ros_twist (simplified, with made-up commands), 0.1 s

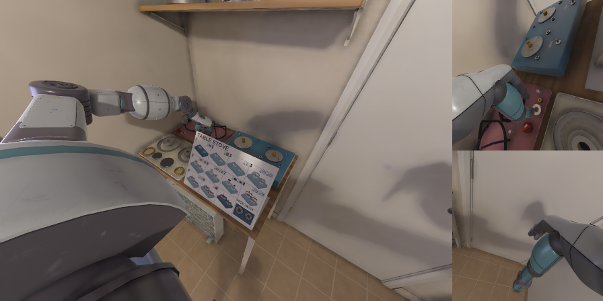R 672 -287 247, 0 0 -100, 100 0 0, 119, tips 21 -14 152, 30 130 154, 6 130 155. L 557 719 106, 0 17 -99, -86 50 8, 10, tips 21 -36 153, 23 -80 155, 9 -54 93. Base. Head 45 42. Camera 97 59 688, 53 53 -67, 71 -71 0

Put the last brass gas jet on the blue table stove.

right_twist: {linear: {x: 0.000, y: 0.000, z: 0.000}, angular: {x: 0.00, y: 0.00, z: 0.00}}
right_gripper: {position: 0.119}
right_thumb: {thumb_x: 0.000, thumb_y: 0.000, thumb_z: 0.000}
right_index: {index_x: 0.000, index_y: 0.000, index_z: 0.000}
right_middle: {middle_x: 0.000, middle_y: 0.000, middle_z: 0.000}
left_twist: {linear: {x: -0.012, y: -0.007, z: -0.098}, angular: {x: 0.00, y: 0.12, z: 0.00}}
left_gripper: {position: 0.010}
left_thumb: {thumb_x: 0.000, thumb_y: 0.000, thumb_z: 0.000}
left_index: {index_x: 0.000, index_y: 0.000, index_z: 0.000}
left_middle: {middle_x: 0.000, middle_y: 0.000, middle_z: 0.000}
cmd_vel: {linear: {x: 0.000, y: 0.000}, angular: {z: 0.00}}
head: {pan: 0.00, tilt: 0.00}
